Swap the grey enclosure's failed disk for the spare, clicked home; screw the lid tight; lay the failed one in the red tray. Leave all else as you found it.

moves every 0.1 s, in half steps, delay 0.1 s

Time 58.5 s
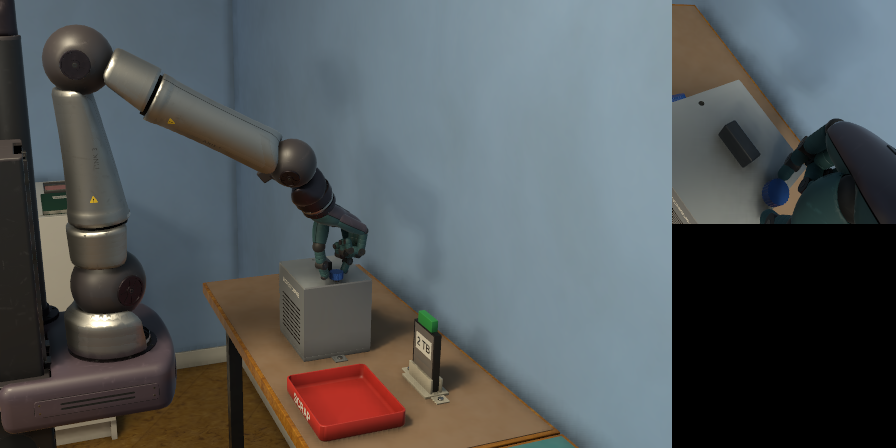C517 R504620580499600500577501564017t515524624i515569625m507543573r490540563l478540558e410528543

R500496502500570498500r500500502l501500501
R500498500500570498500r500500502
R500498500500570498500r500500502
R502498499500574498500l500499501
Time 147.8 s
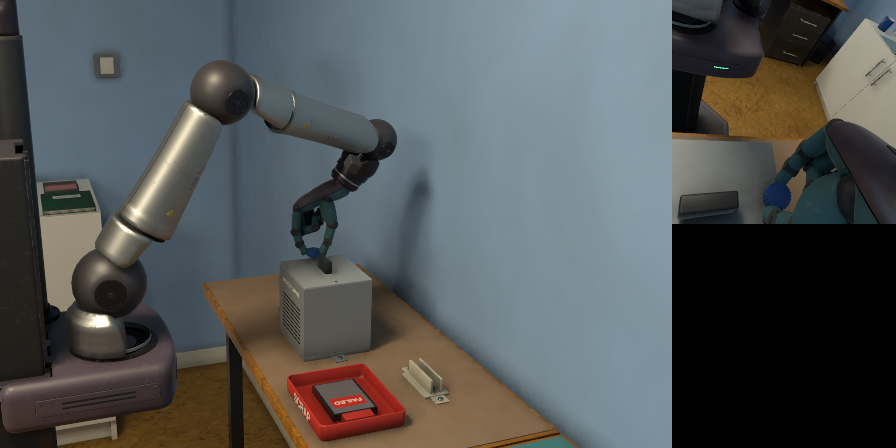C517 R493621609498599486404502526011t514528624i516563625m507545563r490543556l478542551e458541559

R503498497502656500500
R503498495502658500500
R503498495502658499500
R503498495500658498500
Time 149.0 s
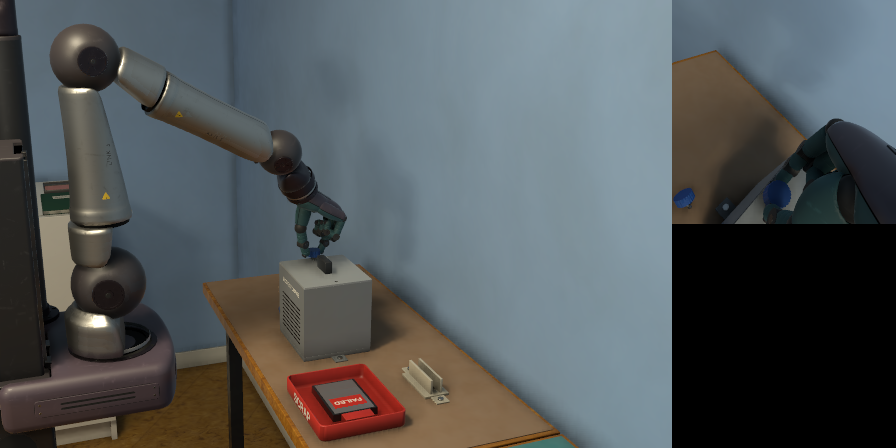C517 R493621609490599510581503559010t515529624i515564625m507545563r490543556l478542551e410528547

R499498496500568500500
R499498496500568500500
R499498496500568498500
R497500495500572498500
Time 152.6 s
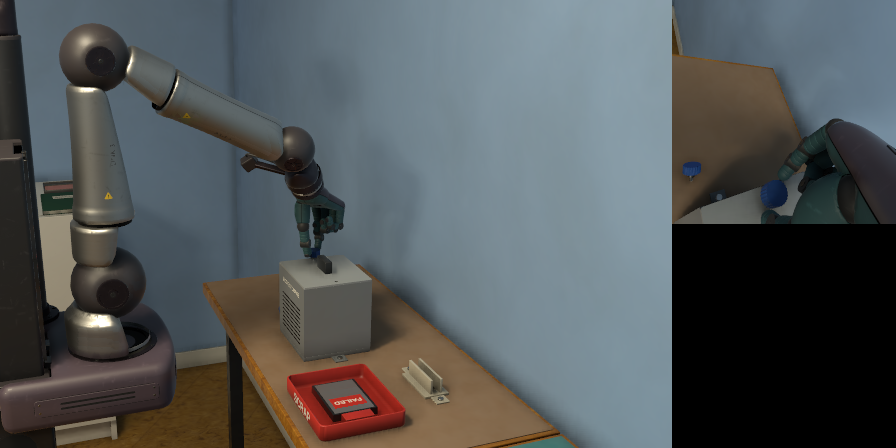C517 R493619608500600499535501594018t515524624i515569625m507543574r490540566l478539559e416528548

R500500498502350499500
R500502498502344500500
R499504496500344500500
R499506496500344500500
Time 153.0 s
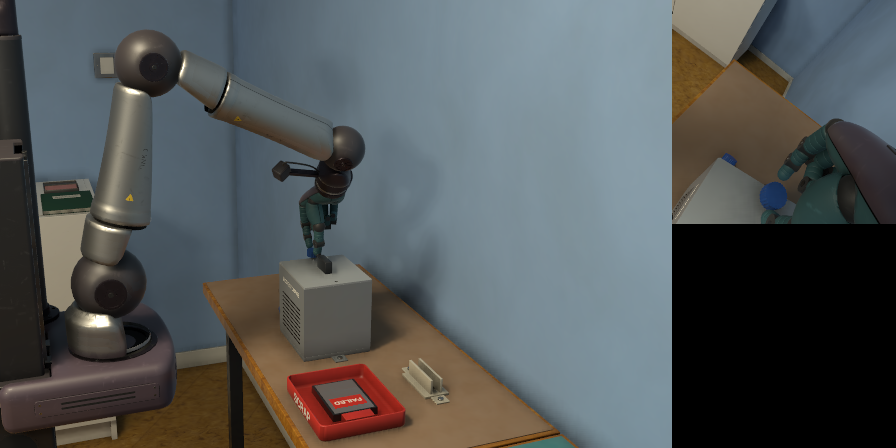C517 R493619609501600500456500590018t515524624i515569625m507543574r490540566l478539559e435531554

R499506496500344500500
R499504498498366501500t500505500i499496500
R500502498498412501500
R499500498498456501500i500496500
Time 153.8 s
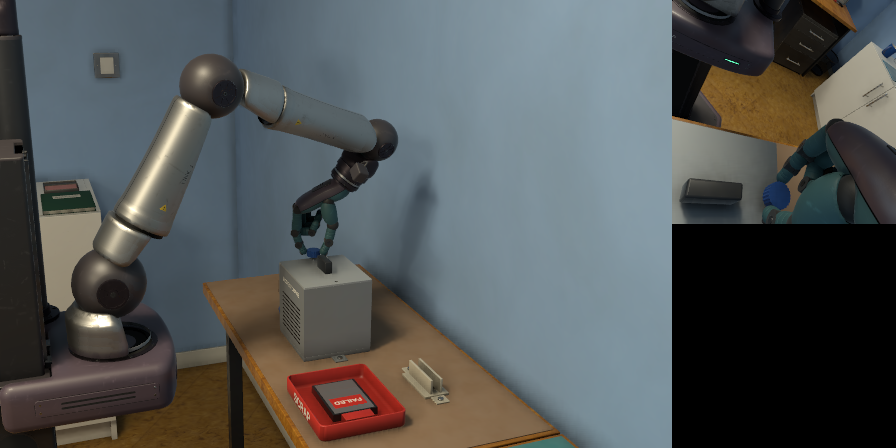C517 R493620608500600500400500506012t515528624i515565625m507543574r490540566l478539559e454539563

Rm500500497r500500497
R499498498500504498500t501512497i501488497m500500497r500500497l501501498
R499498498500544498500m500500497r500500497l501501498
R499500498500590498500m500500497l500500498
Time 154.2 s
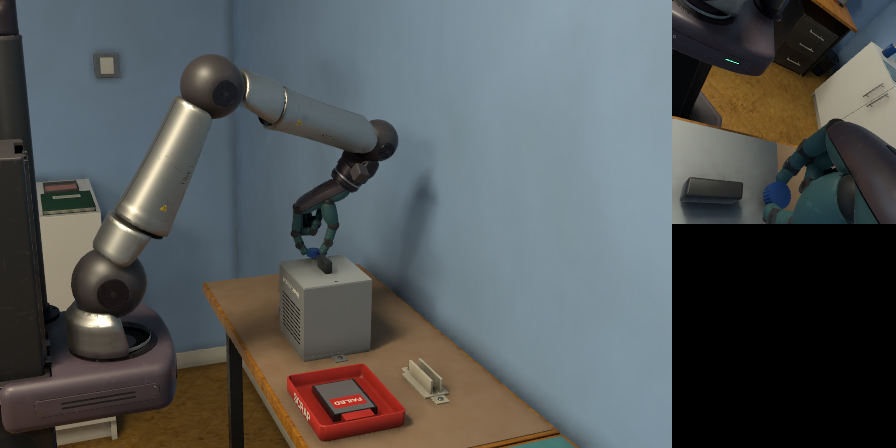C517 R493621608500600500400500507010t515529624i516564625m507544571r490540562l479540556e454539563

R499500498500630500500m500500497r500500497l500500498
R499500498502646500500
R500500498502652500500m500500497r500501497l500501498
R500500498502654500500
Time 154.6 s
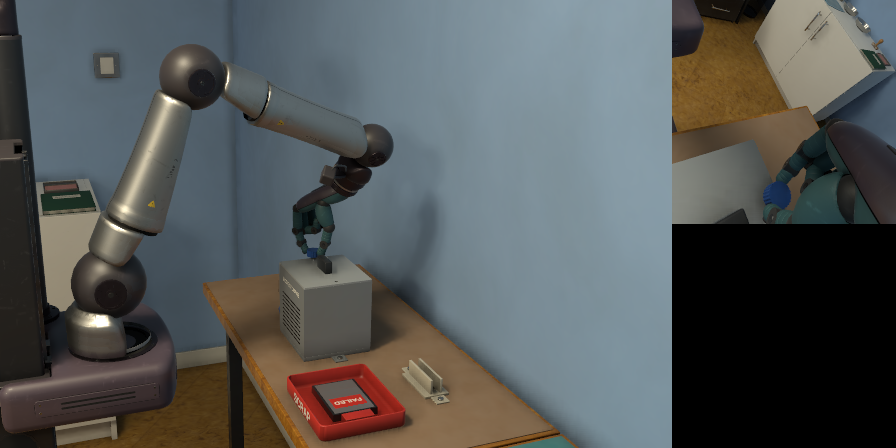C517 R493621608500600499421501562010t515529624i515564625m507544567r490540559l479540554e446534557

R500500498500656500500m500500497l500501498
R501500496500652500500
R501500496500636498500m500501498r500501499l500501499
R501500496502616499500
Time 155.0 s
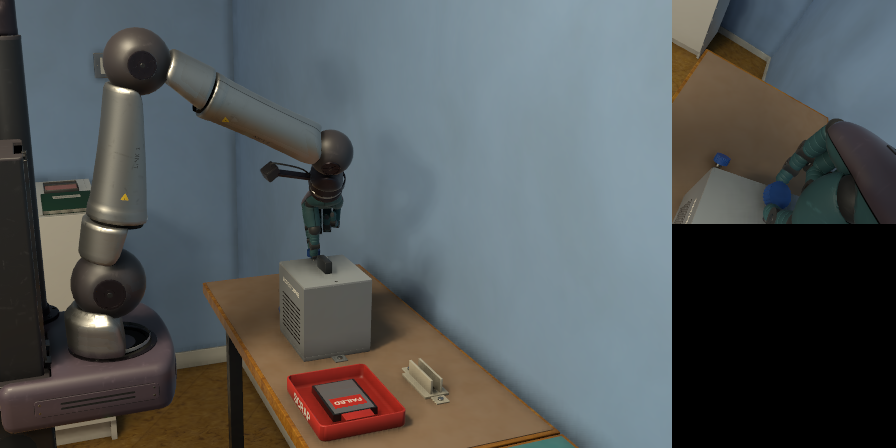C517 R493621609499600499507501600009t515530624i515564625m507544563r490541557l478541551e421528550

R501500496500598498500
R501500496500586498500i502488496r499501499
R501500496500578498500
R501500496500570498500
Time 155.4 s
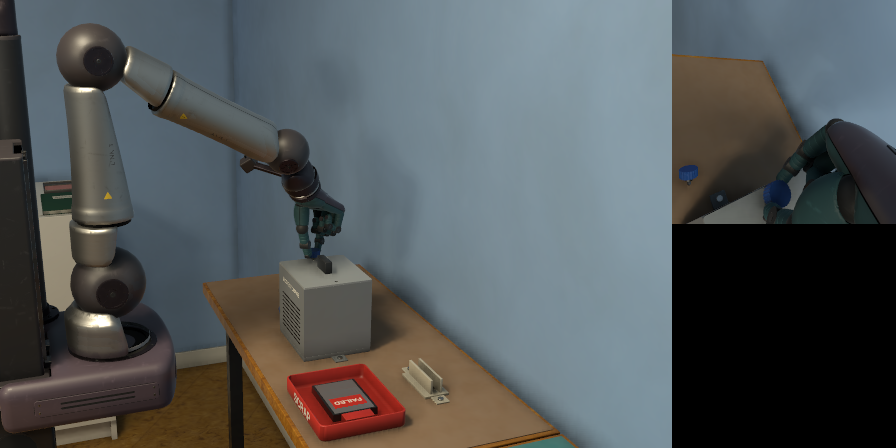C517 R493621609499600500555501583010t515530624i515565625m507545563r490542556l478542551e412528547

R501500496498566500500
R501500496498564500500
R501500496498564500500
R501500496498566500500
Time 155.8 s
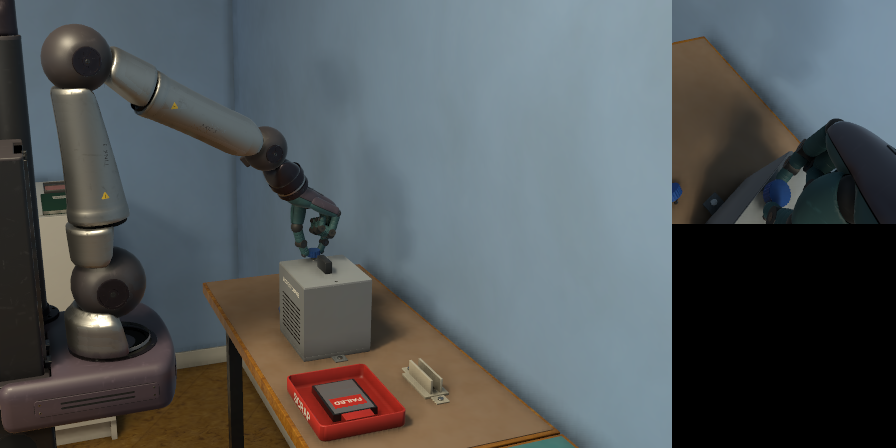C517 R493621609499600500583500556009t516531624i515565625m507545563r490542556l478542551e408528545

R501500496498570500500
R501500496498572500500
R501500494499578498500
R501500494496594499500
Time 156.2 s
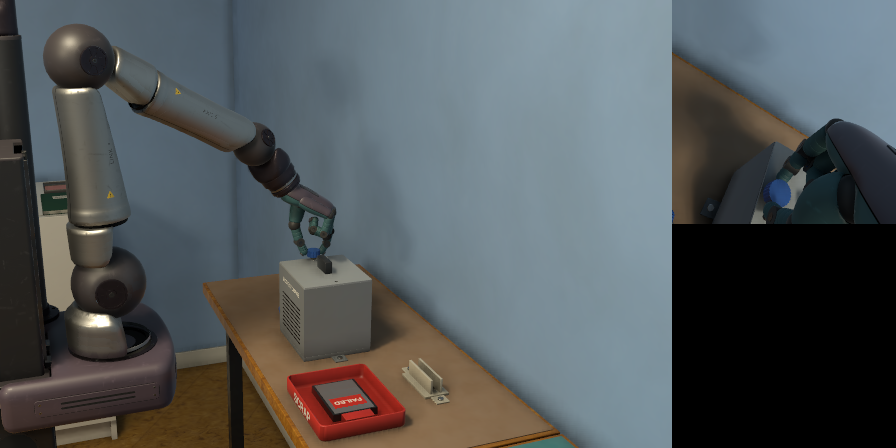C517 R493621609499600501599501516009t516531624i515565625m507545563r490542556l478542551e411528546

R501498494496610499500
R501498496498626500500
R501498496498640500500e628522565
R501500496496650499500
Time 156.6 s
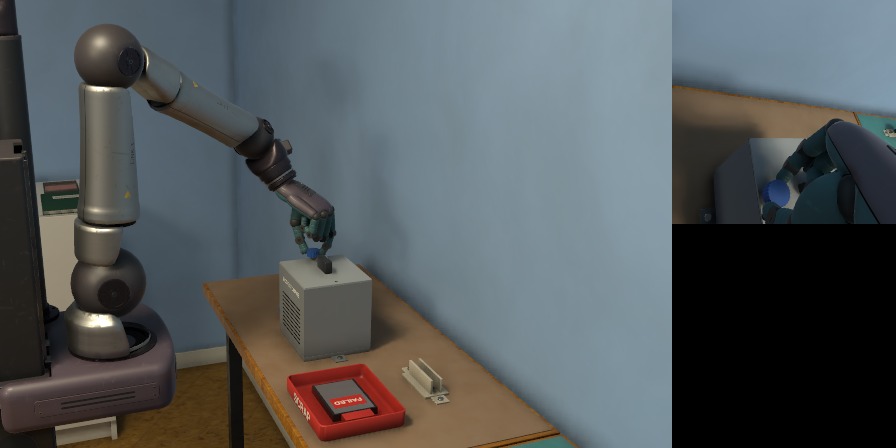C517 R493621609499600502590501455010t516530624i516565625m507545563r490542556l478542551e426529553

R499500496496654501500
R499498496496654501500
R497498495498648501500t499510497i501490497r500501500
R497496495498576501500t500504499i501496499
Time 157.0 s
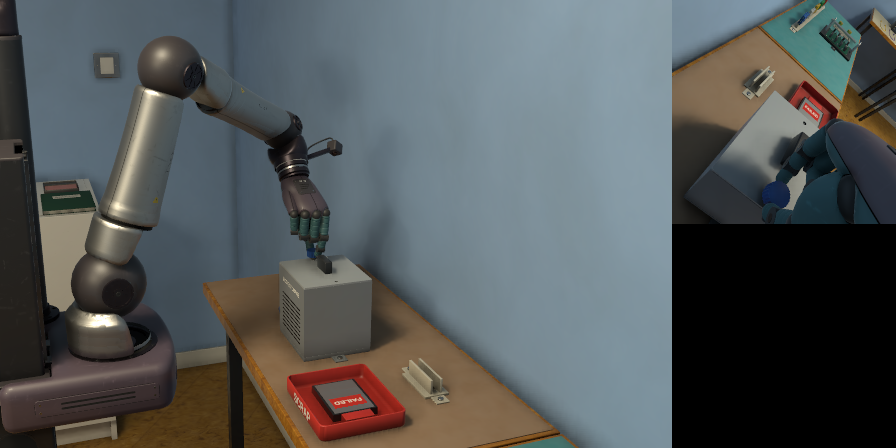C517 R493621609500600501534501406010t516529624i516564625m507545563r490542556l478542551e441533563

R497494495498482501500t500499500i500501500r500499500e496496491
R497492497500400500500t501498500i500503500r500499500
R499492498500362500500t501497500i500504500
R499492498500348498500t500498500
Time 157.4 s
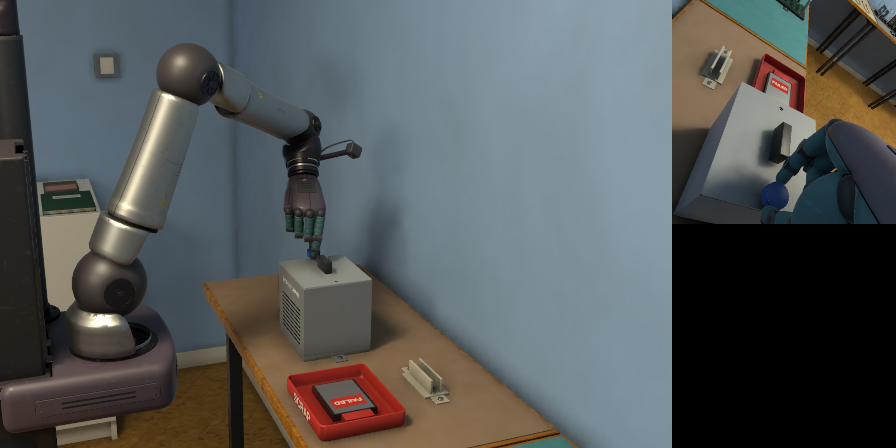C517 R493620608500600501521501402013t516527624i516565625m507545563r490542556l478542551e443535564

R500494500499344498500i500501500
R498494500499350498500t499499500i499501500m500499505r500498502l500500502
R498496500499356498500t499499500i499501501m500499506r500499506l501498505
R499496498500372498500i500502501m499500506r500500505l501497505
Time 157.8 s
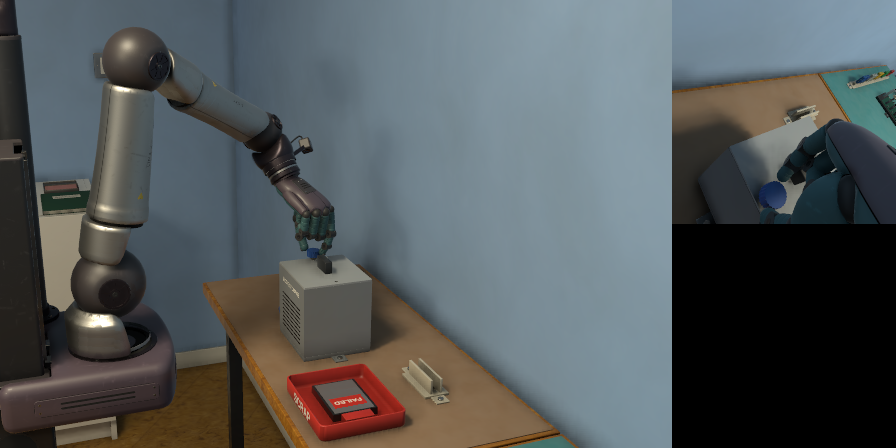C517 R493620608499600501587501451016t516525624i516568625m507544563r490541557l478542551e425529552

R499496498500392498500i500501500m499500506r500500504l501498505
R500496498501408496500m499500505r500500502l500500503
R500496498501420496500m500499504r500500502l500500502
R502496499503426497500m500500502r500500502l500500502
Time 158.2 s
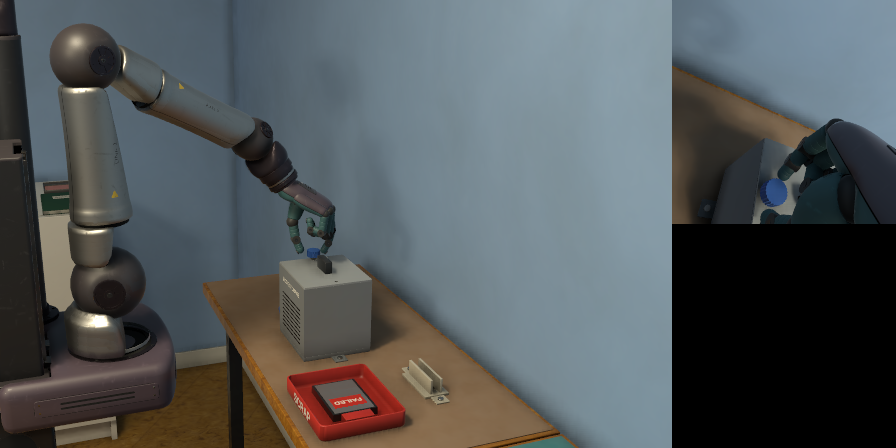C517 R493620608498600499599502514017t515524624i515569625m506543571r490541562l479539557e410528546

R503496497502428499500m500500502r500500502
R503496497500430498500r500500502
R501498496500432498500
R500498498500432498500
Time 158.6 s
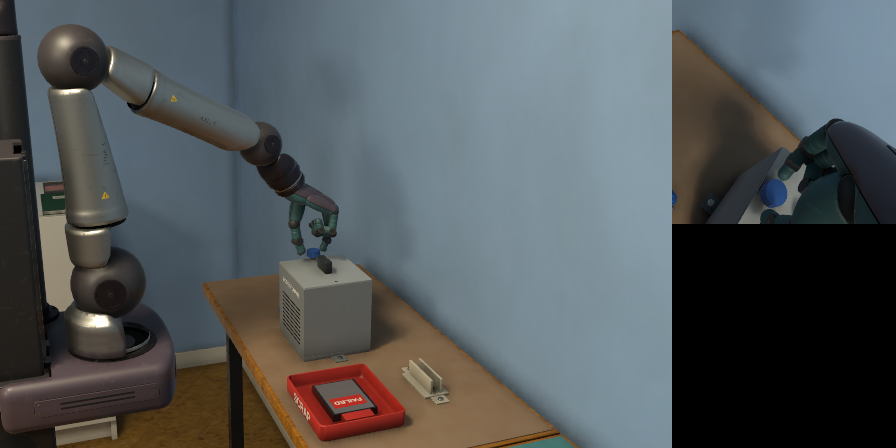C517 R493619608499600500585501552017t515524624i515570625m506543574r490541565l478539559e407528545

R500498500502428499500
R500498500502418499500
R502498500502412499500
R500498500502400499500
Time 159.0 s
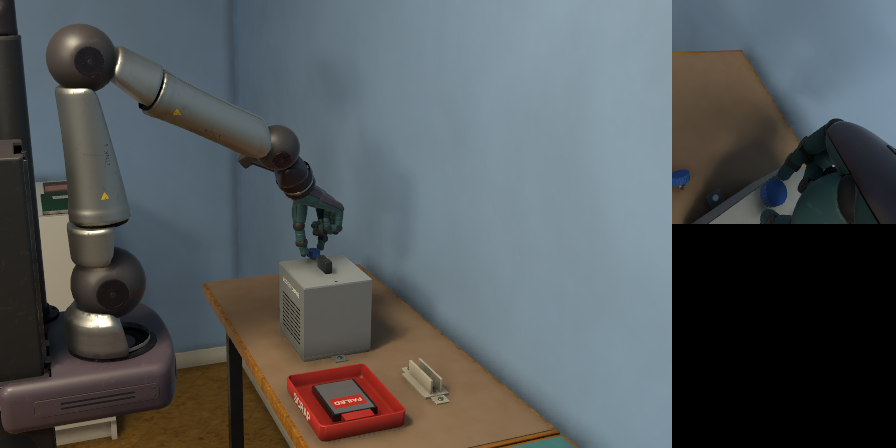C517 R493619608499600499553501585017t515524624i515570625m506543574r490541565l478539559e413528547

R500498500502382499500
R500498500502362500500
R500500498500352500500
R500502498500346500500
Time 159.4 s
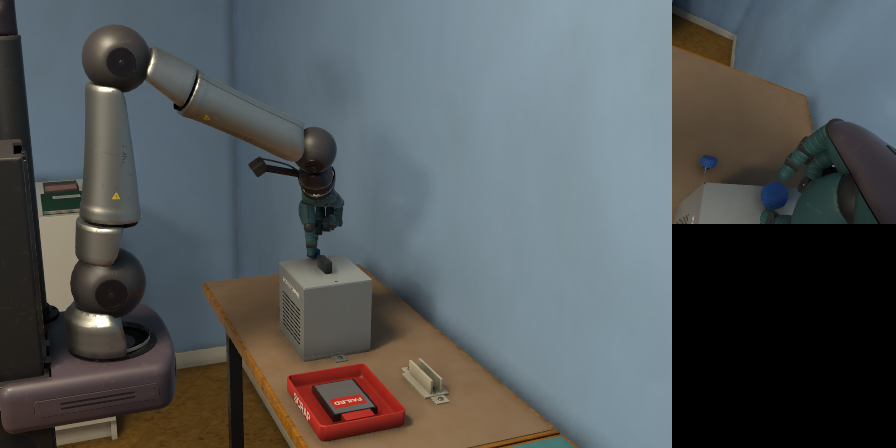C517 R493619609500600500488500599017t515524624i515570625m506543574r490541565l478539559e430529552

R499504496500346500500
R499506496500346502500
R499506496500346502500
R499506498500362502500t500505500i500496500
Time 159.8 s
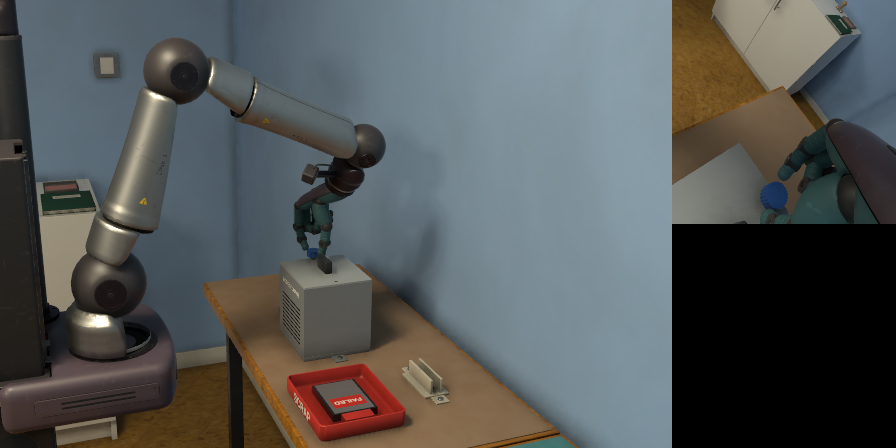C517 R493620609501600500423501564017t515524624i515570625m506543574r490541565l478539559e444534557

R500502498500406500500
Rt500505500
R499498498498482500500t500501500i500496500
Rt499499500i500496500
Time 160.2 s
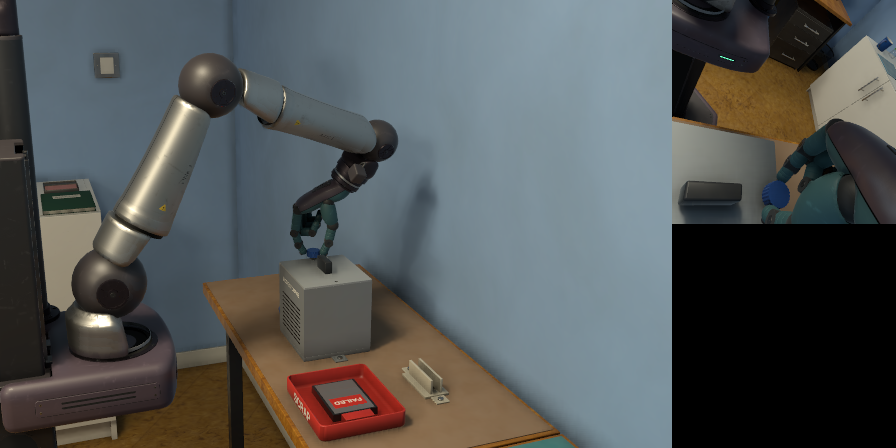C517 R493620609500600501400500507012t516528625i515566625m506543574r490541565l478539559e454539562

R499500498t500504499i500497499m500501500
Rt500508498i500495498m500500497r500500498l501500498
Rt500507498i500497499r500500497
R499500498500504500500t500507498i500495499m500500497l501500497
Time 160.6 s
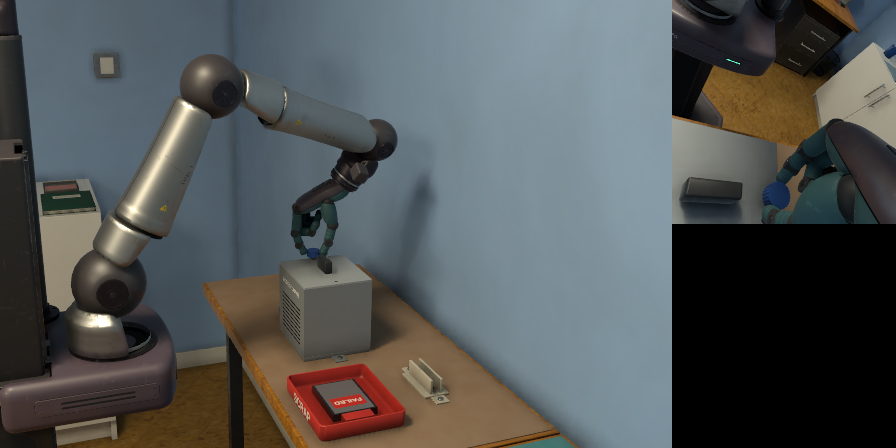C517 R493621608500600500400500506011t515529624i515565625m506544573r490541564l479539558e454539562

R499500498500540500500i501495499m500500497r500500497
R499500498500588500500m500500497r500500497l500500498
R499500498500628498500m500500497l500500498
R499498498502646499500t501508499i500494499m500500497r500501497l500500498
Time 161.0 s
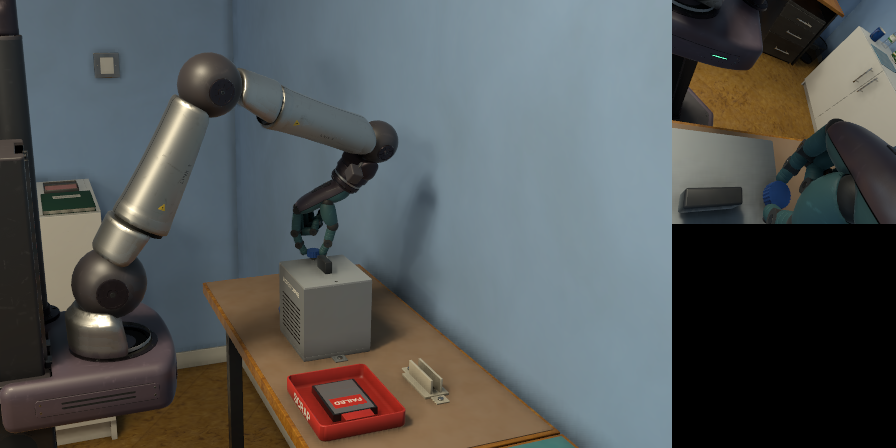C517 R493621608500600499403500524010t515529624i516565625m506544570r490541561l479540556e453538561

R500498498502652500500t502509498i501493498m500500497l500501498
R500498498502654500500t502510498i501491498m500500497r500501497l501501498
R500500498502654500500t502506499i501495499m500500497l500501498
R500500498500652498500t502505499i500496499m500501498r500501499
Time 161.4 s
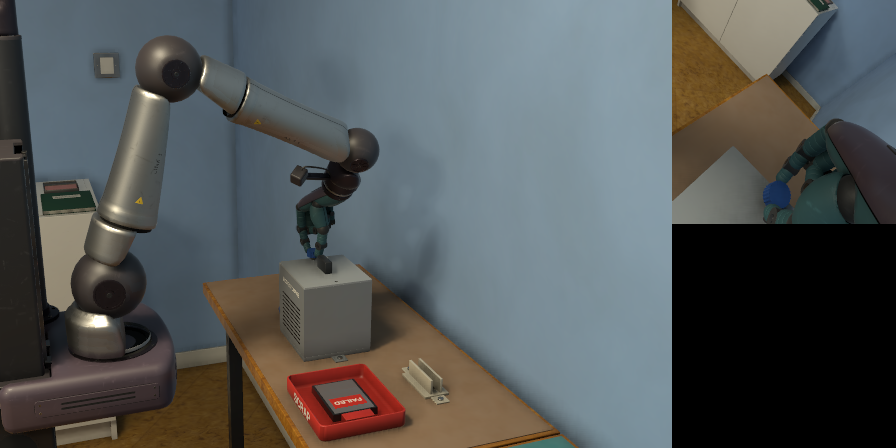C517 R493621609500600499463500593010t515530624i516565625m506544566r490541558l479541553e432530552

R499500496500638498500m500501500
R499498496502618499500t502506499i500495499l500500501
R501498496502600499500t502507498i501493498
R500500498500588498500t502508498i501491498l500501500
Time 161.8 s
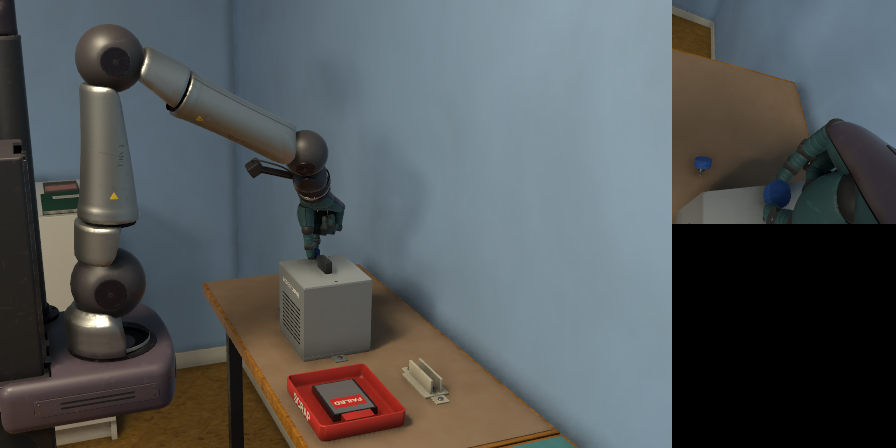C517 R493621608500600500537500593010t515530624i515566625m506544565r490542557l478541553e415528548

R500500498500578500500t501508498i501489497m500500499r500501499l500501499
R500498498500570498500t500509498i501488497m500500498l500501498
R500498498500566500500t500508498i501489497
R500500498500566500500t501509498i502488497r499500499
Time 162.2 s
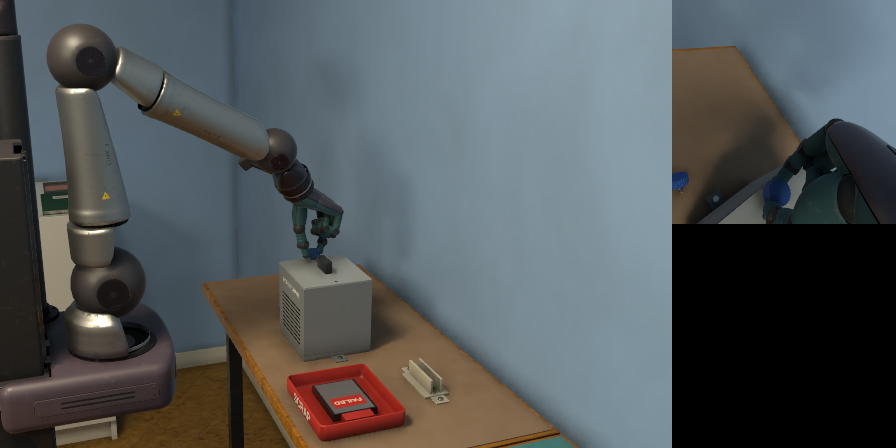C517 R493621608500600500573500568009t516531624i515566625m506545564r490543557l478542552e409528546

R500500498500566500500t501511497i502487496
R500500498500568498500
R501500496500570498500
R501498496500574498500i501488497
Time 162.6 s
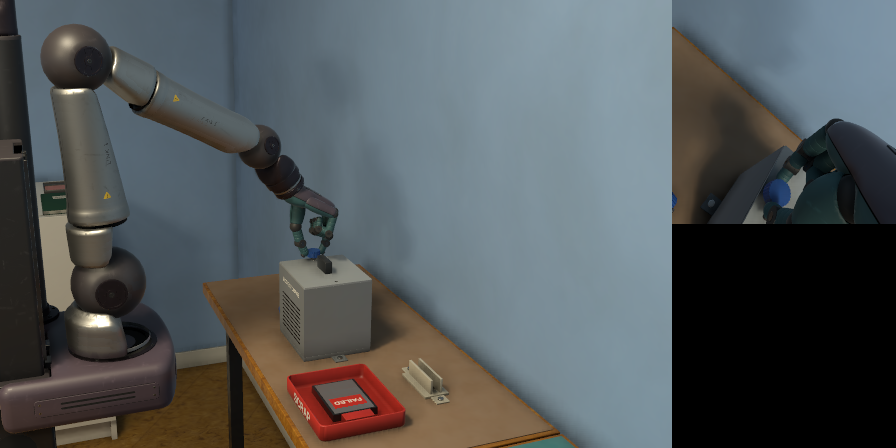C517 R493621609499600500593501537009t515531624i515565625m506545563r489543556l478542551e409528546

R501498496500580498500
R501498496500596500500
R501498496500612500500
R501498496500630500500t500509498m500501500
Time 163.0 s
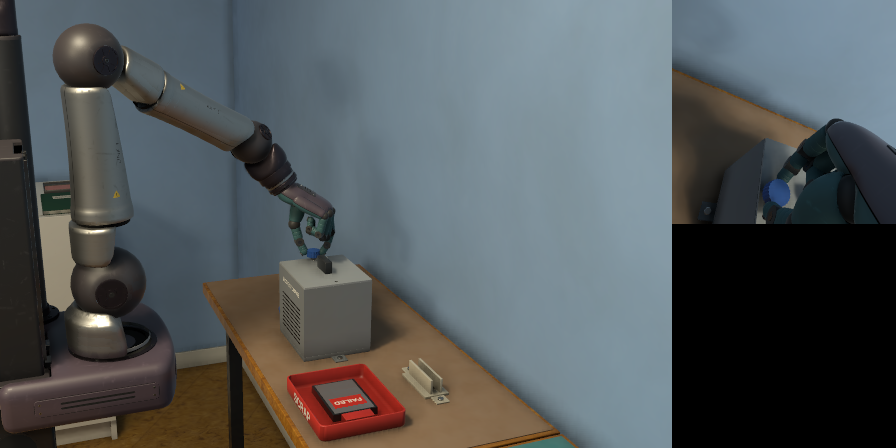C517 R493621609499600500600501498009t516531624i515566625m506544563r489543556l478542551e414528547

R501498496500642498500t500508498i502490498
R501500496499650498500t500508498i502491498
R499500496498654500500t500510497
R499500496498654501500t501511497i501490497
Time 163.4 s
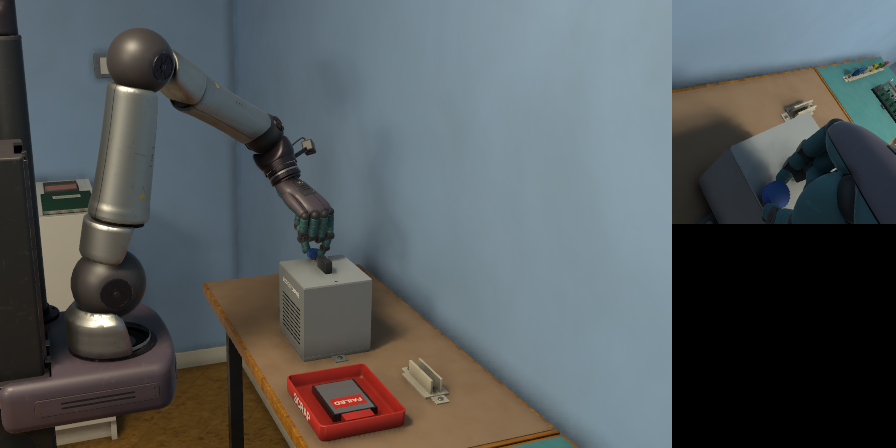C517 R493621609500600501571501430011t515529624i516564625m506545563r489543556l478542551e432530557

R497498495498648501500t502511497i501491497
R497498495498576501500t501504499i500496499e546524530
R497494495500482500500t500499500i500501500
R497492495500402500500t500497500i500503500
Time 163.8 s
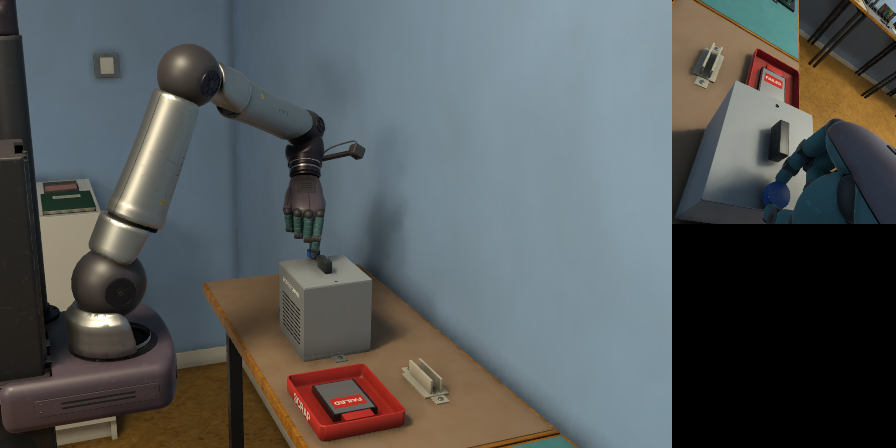C517 R494621609500600500501500400011t514529624i516564625m506545563r489543556l478542551e445536567

R497490497500362500500t500496500i500505500
R499492498500350500500
R499494498500346500500t500497500i500502500m500500501r500500501l500500501
R499496498500350498500m500499505r500499502l501498503
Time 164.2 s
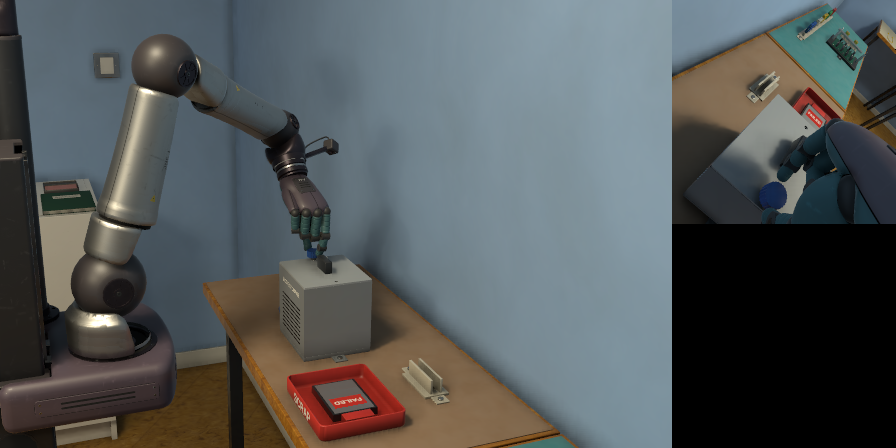C517 R493620609500600501559501419017t515525624i516569625m506545563r489543556l478542551e435531559

R497496497500354498500t500499500i499500500m500498507r500498506l501497504
R499496498500370498500m500498508r500499504l501499503
R499496498501392496500m500500506r501497504l500500502
R500496498501410496500m500500502r501498504l500500502
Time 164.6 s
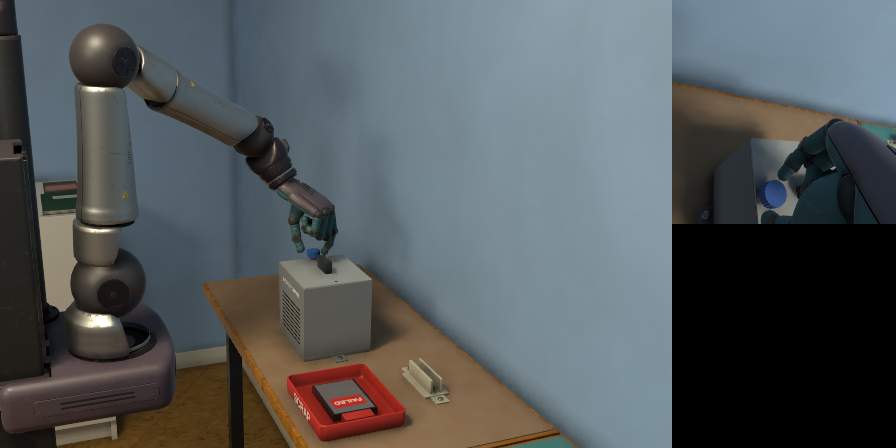C517 R493620608498600500600502496018t515524624i515569625m506543571r490541561l478540555e412528547

R500496498503422497500m500500502
R500496498502426499500m500500502r500500502
R503498497502430499500r499501502l501500503
R503498497500432498500
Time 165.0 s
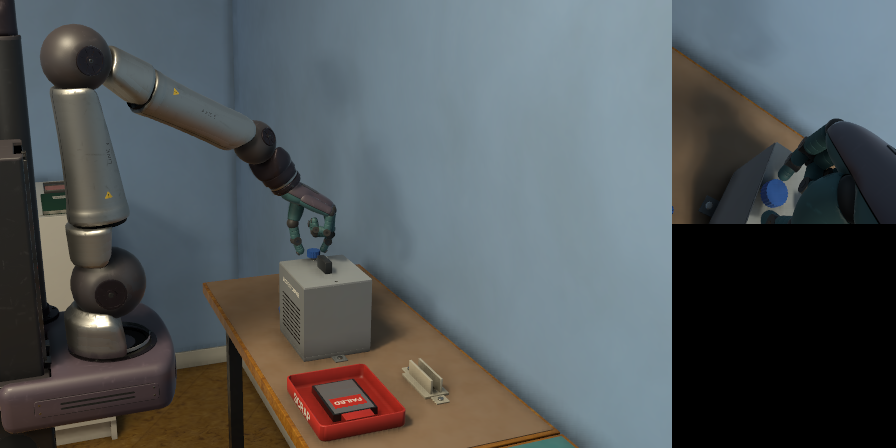C517 R493620609499600500592501540018t515524624i515569625m507543573r490539565l478539557e407528545

R503498497500432498500r500501501
R500498498500432498500
R500498500500426498500
R500498500502418499500
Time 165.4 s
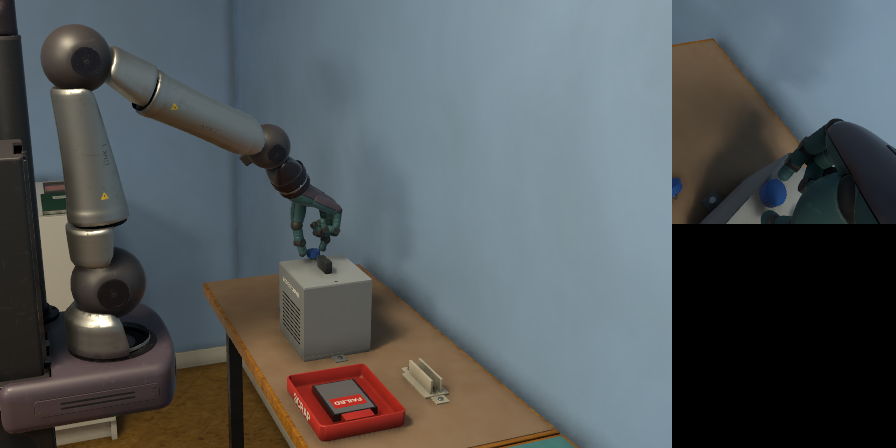C517 R493620608499600499570501571018t515524624i515569625m507543574r490540566l479540559e410528546

R500498500502410499500
R500498500502398499500
R500498500502380499500
R500498500502362500500
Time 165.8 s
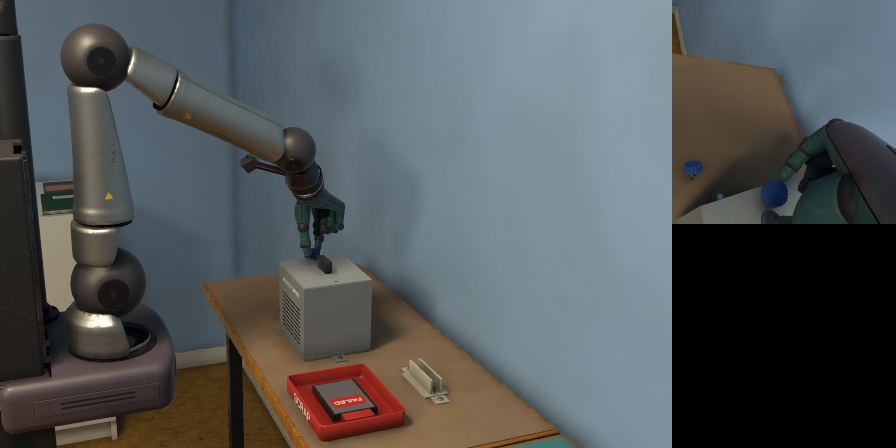C517 R493620608500600499533501594018t515523624i515569625m507543574r490540566l479540559e416528548

R502500499502350500500
R501502496500346500500
R499504496500346500500
R499506496500346500500
